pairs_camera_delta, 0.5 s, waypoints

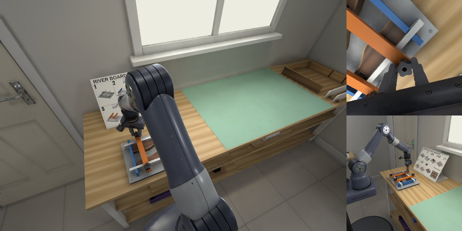R -197 99 842, 0 71 71, -99 -11 11, 30. Base. Camera 1524, 0 -71 -71

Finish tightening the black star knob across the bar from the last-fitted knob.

position x=+1 y=-1 z=+1 rotation rx=-0.1 ry=+41.8 rz=+41.9 grip=-28 | base forward=+0 left=+0 turn_left=+0.0
